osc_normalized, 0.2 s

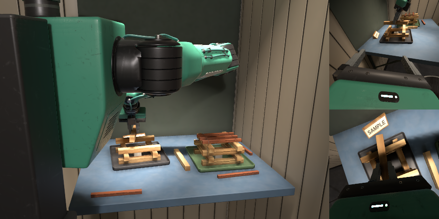R 571 -87 122, 45 4 -89, 9 -100 0, 21. L 446 243 113, 57 -79 -24, -81 -49 -30, 110. Base. Camera -540 -313 510, 96 8 -25, 8 -100 0

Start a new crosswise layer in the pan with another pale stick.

[-0.084, 0.151, -0.028, 0.002, 0.002, 0.190, 1.00, 0.000, 0.000, 0.000, 0.000, 0.000, 0.000, -1.00, 0.000, 0.000, 0.000]
